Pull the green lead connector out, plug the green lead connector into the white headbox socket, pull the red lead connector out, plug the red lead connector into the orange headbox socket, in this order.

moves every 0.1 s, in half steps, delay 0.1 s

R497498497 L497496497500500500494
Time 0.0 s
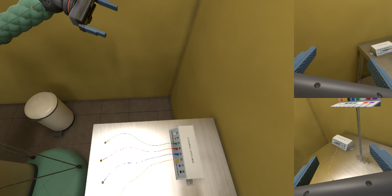C560 R484584192558530576580499440110e357645173 L465583381594522475470528409110e296615387

L504500487501498501500
L514508471504496504484
L524518454507494510500
L533524437507492513487
L538530423507490518500
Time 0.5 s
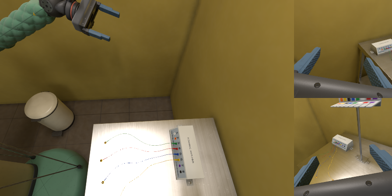C560 R484584192558530576580499440110e357645173 L469586375594527479471529409084e300619384

L542536413508488524486
L545536410508486527500
L543538406506484528487
L542538407504484531500
L540540406501484531487
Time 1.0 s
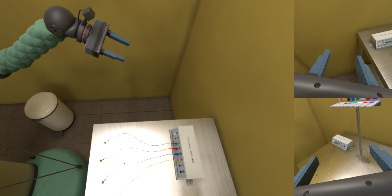C560 R484584192557530576580499440110e357645173 L481596352588547492476529407054e322632369

L532530420499486527500
L520520444499490518500
L512512462499494513500e545496502
L511510466497494509500e538468567
R497496500 L512510467497494509500e542438621
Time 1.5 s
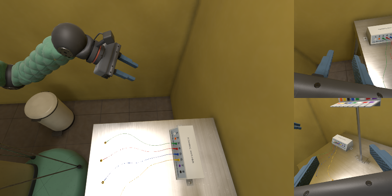C560 R484584191558530576580499440110e357645173 L488603336578563500481524405041e341637357

L511514469497494511486e549426628
L519520451495492514500e579414620
L528530427493488519473e608422587
L535536412492484520500e624440541
L536538402489482520497e622462500
